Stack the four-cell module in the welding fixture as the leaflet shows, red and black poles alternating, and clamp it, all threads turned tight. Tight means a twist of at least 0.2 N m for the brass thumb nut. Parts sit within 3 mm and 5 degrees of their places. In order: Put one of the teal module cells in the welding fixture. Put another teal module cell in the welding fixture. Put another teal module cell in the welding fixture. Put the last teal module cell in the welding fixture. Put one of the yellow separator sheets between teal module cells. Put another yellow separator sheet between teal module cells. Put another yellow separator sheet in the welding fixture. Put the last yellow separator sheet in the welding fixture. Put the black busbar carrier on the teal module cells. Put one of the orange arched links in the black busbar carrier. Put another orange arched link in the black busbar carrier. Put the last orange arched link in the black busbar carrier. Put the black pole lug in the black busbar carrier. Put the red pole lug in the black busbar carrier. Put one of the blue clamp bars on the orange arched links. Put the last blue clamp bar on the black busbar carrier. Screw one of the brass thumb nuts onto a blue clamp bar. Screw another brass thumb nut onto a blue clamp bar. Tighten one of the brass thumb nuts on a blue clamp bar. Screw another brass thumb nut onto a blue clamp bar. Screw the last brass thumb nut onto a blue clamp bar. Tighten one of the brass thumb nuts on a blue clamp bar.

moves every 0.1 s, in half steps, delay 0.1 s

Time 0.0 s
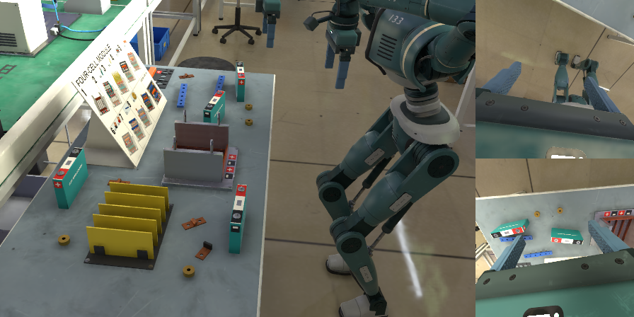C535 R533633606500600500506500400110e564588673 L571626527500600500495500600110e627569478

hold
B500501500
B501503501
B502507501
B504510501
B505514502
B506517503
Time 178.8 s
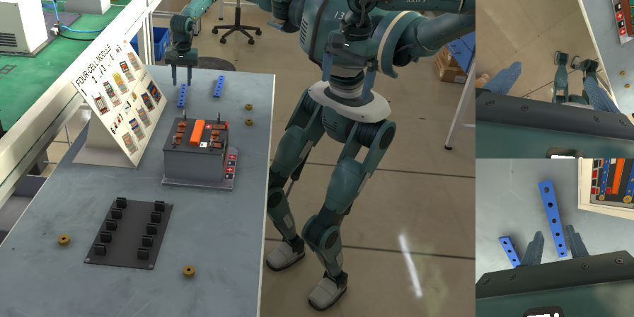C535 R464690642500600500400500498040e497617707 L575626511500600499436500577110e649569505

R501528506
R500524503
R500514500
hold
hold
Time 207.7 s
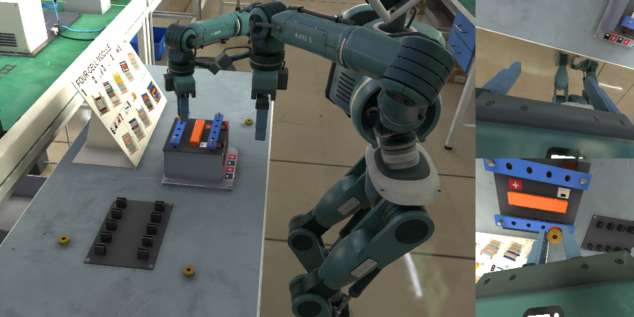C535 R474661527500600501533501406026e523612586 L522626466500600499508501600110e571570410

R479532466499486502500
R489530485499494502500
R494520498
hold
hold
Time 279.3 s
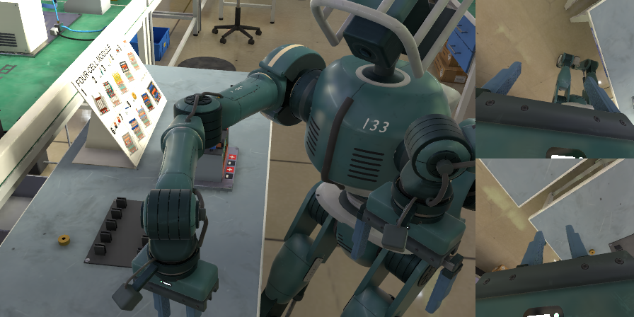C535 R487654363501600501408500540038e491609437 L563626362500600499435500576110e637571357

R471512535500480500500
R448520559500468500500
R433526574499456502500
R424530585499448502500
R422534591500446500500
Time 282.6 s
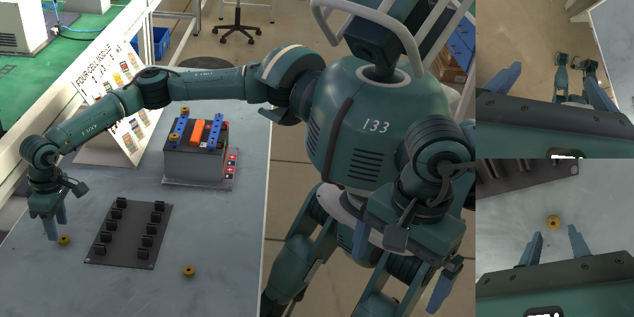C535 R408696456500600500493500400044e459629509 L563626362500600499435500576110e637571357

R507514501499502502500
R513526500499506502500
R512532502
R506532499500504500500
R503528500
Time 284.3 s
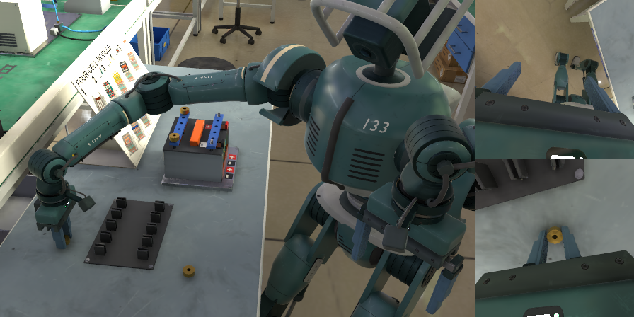C535 R410705456500600500490500401025e460632509 L563626362500600499435500576110e637571357

R500440500
R500412500
R500394500
R500386500
R500384500e499450507
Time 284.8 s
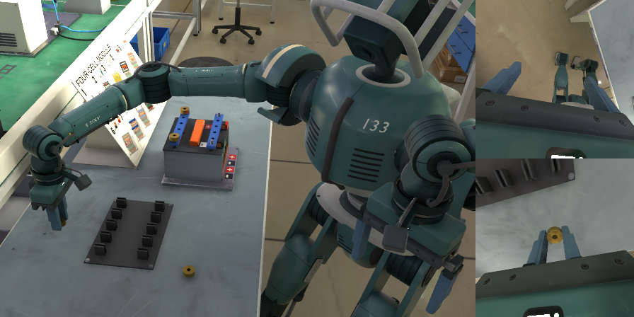C535 R410688456499600500490500401025e459626512 L563626362500600499435500576110e637571357

R502388501
R502398501
R501420498
R500448497
R500478500
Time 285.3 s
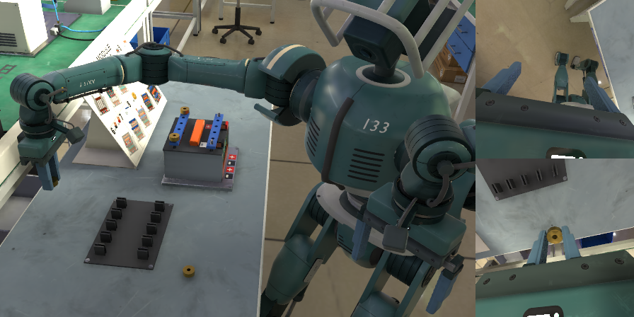C535 R410662456499600500490500401025e459615512 L563626362500600499435500576110e637571357

hold
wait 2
R500500500
B499500499
B497503492
B493508480
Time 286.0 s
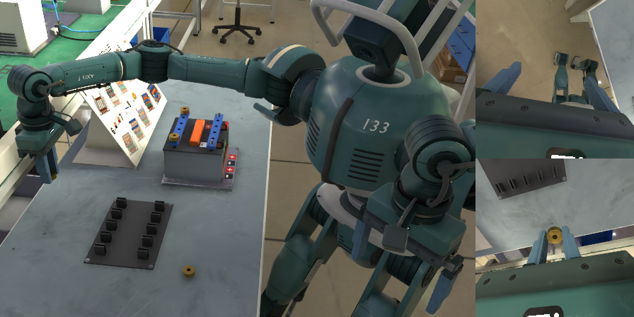C535 R410658456500600500490500401025e459614512 L563626362500600499435500576110e637571357

B488515465
B483521452
B479526441
B477529432
B476532427
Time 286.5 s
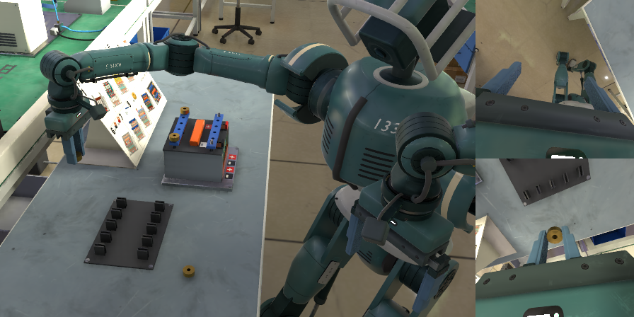C535 R421658478500600500476500403025e478614527 L560626364500600499446501584110e633571349

B475533425
B475533426
B476530430
B478527436
B482523447
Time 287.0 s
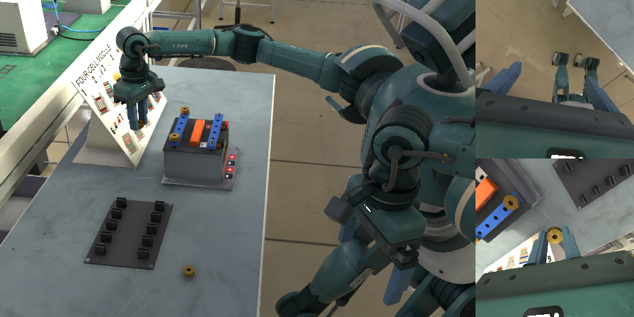C535 R452658515499600500451500413025e519614547 L554626368500600499470501595110e621571334

B486518459
B491512473
B496505486
hold
hold
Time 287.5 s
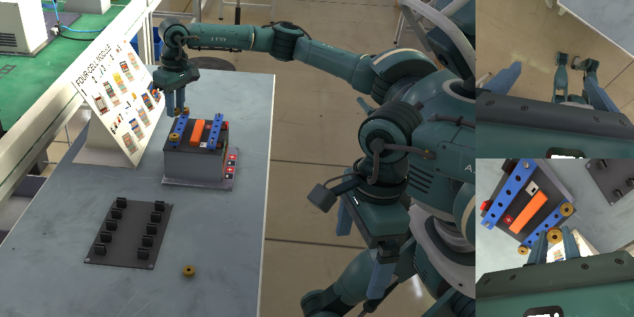C535 R470658530499600500440500420025e541614552 L552626370500600500484500599110e613571328

hold
hold
hold
hold
R516502493500490500500
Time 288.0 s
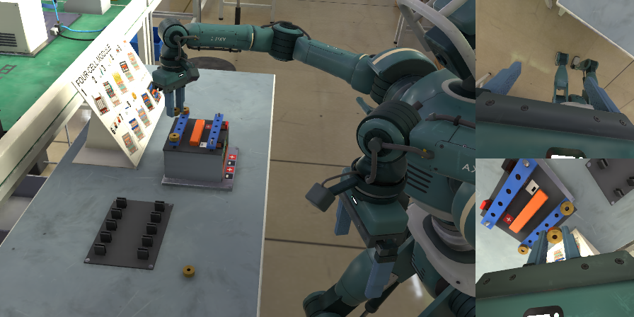C535 R470658530500600500440500420025e540614552 L552626370500600500483500599110e613571328

R534504484500478500500
R557506475500464500500
R572508467500454500500
R576510465500452500500
R572512467498454499500
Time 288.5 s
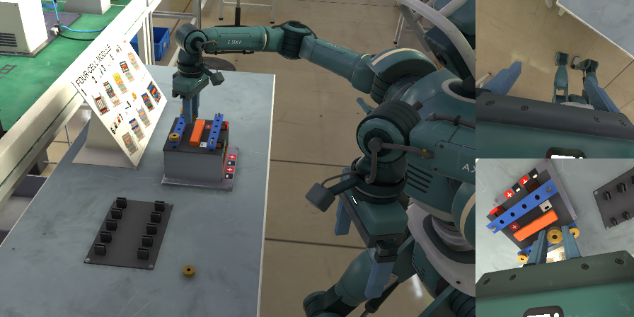C535 R483660524499600500465500406025e547615559 L552626370500600500483500599110e613571328

R557520472500462497500
R542528481500472497500
R526530488500484500500
R512526495500492500500
R504516498
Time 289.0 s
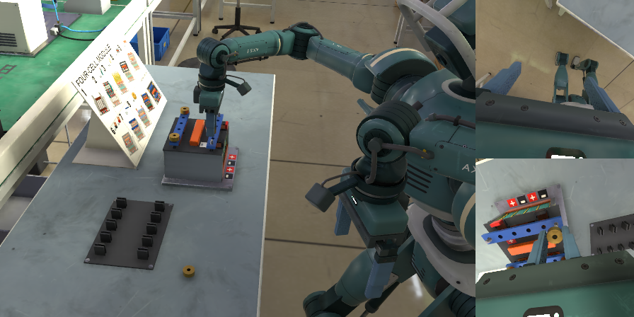C535 R495666518499600500490500400025e553617564 L552626370500600500483500599110e613571328

hold
hold
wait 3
R497498497
hold
R498500499
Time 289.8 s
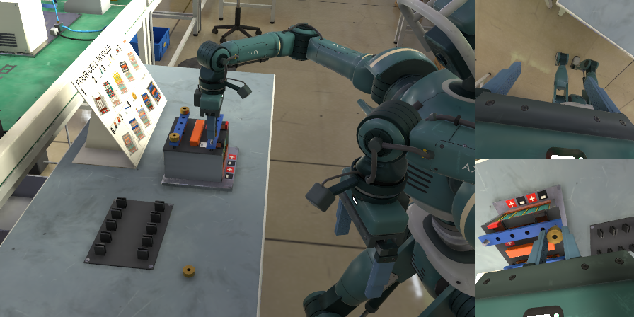C535 R495667518500600500491500400025e553618564 L552626370500600500483500599110e613571328

hold
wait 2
R501504498
R501508498
R501510498
R501510498
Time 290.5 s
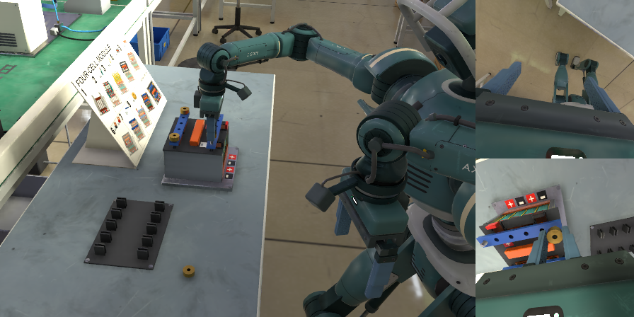C535 R495668518500600500491500400025e553618564 L552626370500600500483500599110e613571328

R500512500
R500512500
R500512500
R500508500
R500500500500500500500
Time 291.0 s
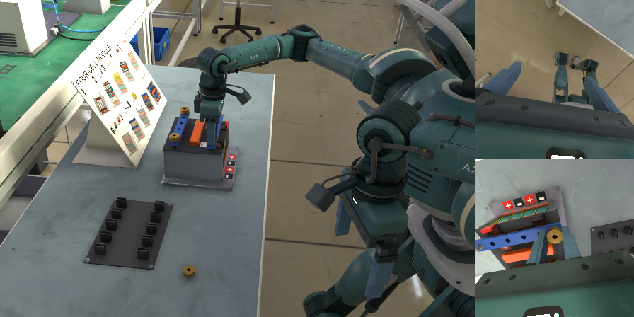C535 R495671518500600500491500400025e553619564 L552626370500600500483500599110e613571328

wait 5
R499500502500506500500
R499500502501546498500
R499500502501592498500
R499500502500614500500
R499500502500618500500
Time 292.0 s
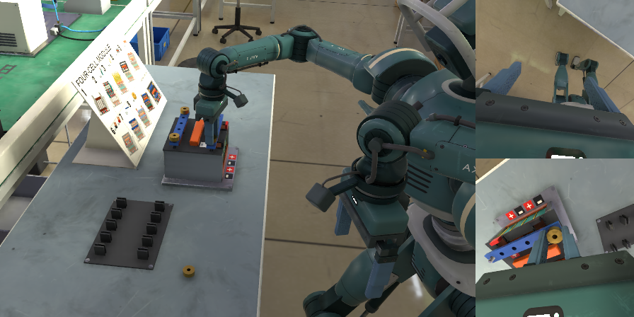C535 R495671518500600500469500405024e553619564 L552626370500600500483500599110e613571328

R499500502498620499500
R499500502498620499500e503498503
R499500502500620500500
R499500502500620500500
R499500502500620500500
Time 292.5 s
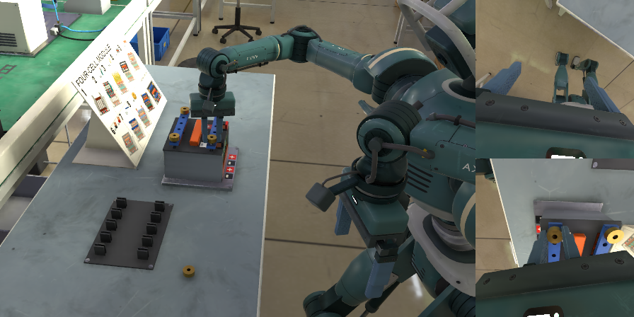C535 R495671518500600500400500494024e553620564 L552626370500600500483500599110e613570328

R499500502500620500500e499494502
R499500502500620500500
R499500502498620499500
R499500502498618499500
R499500502498618499500
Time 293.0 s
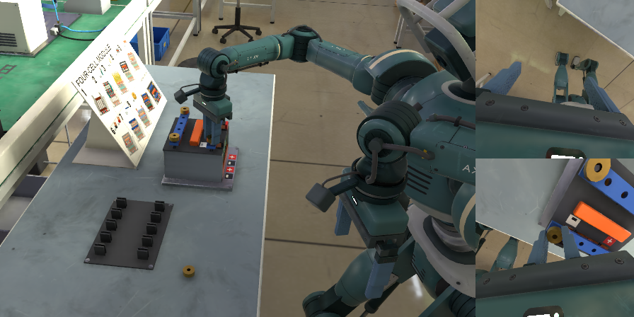C535 R495671518500600500449500586024e553619564 L552626370500600500483500599110e613571328

R499500502498620499500
R500500503498620499500
R500500503498620499500e502496501
R500500503498620499500
R500500503500620500500
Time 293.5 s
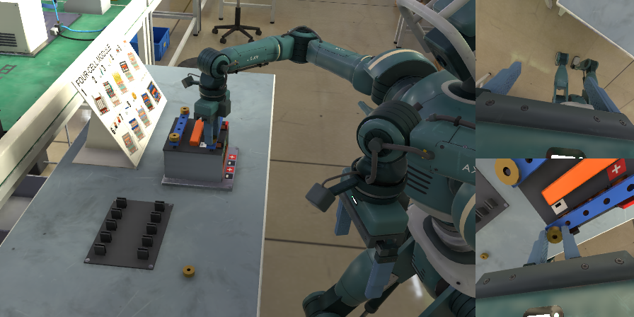C535 R495671518500600500552500585024e553620564 L552626370500600500483500599110e613571328

R500500503500620500500
R500500503500620500500
R500500503500618500500
R500500503498620499500e502496501
R500500503498606499510
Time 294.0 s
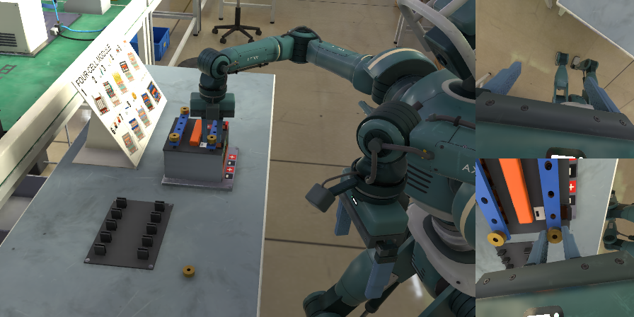C535 R495671518500600500600500494024e553620564 L552626370500600500483500599110e613571328

R500500503500524500500
R500500500500440500500
R500500500500396500500
R500500500500386500500
R500500500500384500500
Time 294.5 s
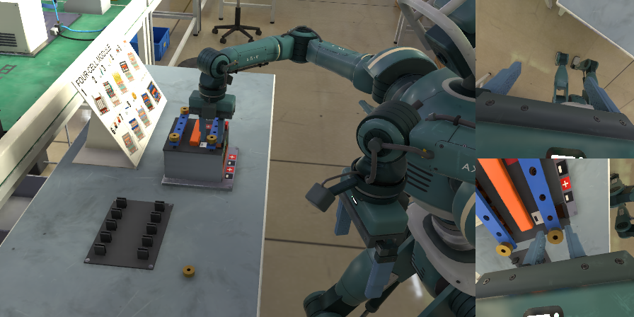C535 R495671518500600500600500492034e553620564 L552626370500600500483500599110e613570328

R500500500502386501500e499492502
R498500499502386501500
R500498500500386500500
R500500500500384500500
R500502500500386500500
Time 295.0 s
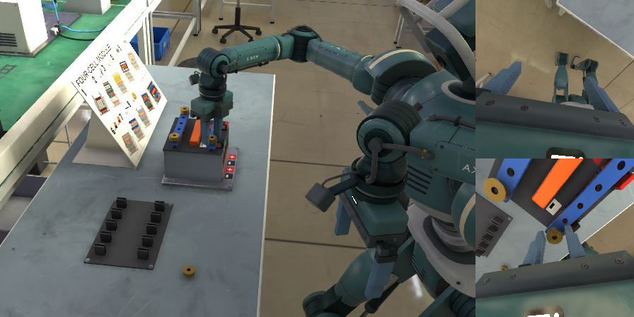C535 R495671518500600500557500582034e553619564 L552626370500600500483500599110e613571328

R498500499500386500500
R498500499500386500500
R500500500499384502500
R502500501499384502500e502494501
R500500500502386501500
